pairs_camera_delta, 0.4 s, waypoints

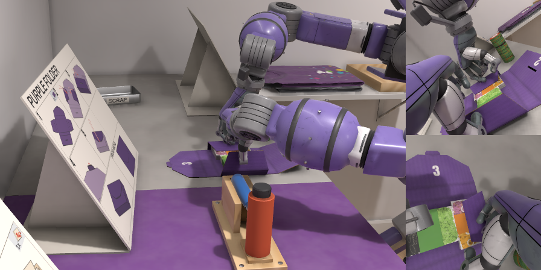R 98 21 1251, 32 94 8, -75 20 63, 30, tips 16 16 107, 16 78 107, 6 44 75, -10 40 66. L 77 29 1143, -9 69 71, 14 72 -68, 30, tips 16 -16 107, 16 -78 108, 6 -43 74, -10 -40 66. Base. Camera 481, 3 -94 -35

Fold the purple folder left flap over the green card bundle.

R: position x=+0 y=+3 z=+2 rotation rx=-0.4 ry=+0.4 rz=-0.7 grip=+1 thumb thumb_x=+0 thumb_y=+0 thumb_z=+0 index index_x=-1 index_y=+3 index_z=+1 middle middle_x=+0 middle_y=+0 middle_z=+0 ring ring_x=+0 ring_y=+0 ring_z=+1 | L: position x=-5 y=+0 z=+14 rotation rx=+0.7 ry=+1.0 rz=-2.5 grip=+1 thumb thumb_x=+0 thumb_y=+0 thumb_z=+0 index index_x=+0 index_y=+0 index_z=+0 middle middle_x=+0 middle_y=+0 middle_z=+0 ring ring_x=+0 ring_y=+0 ring_z=+0 | base forward=+0 left=+0 turn_left=+0.0
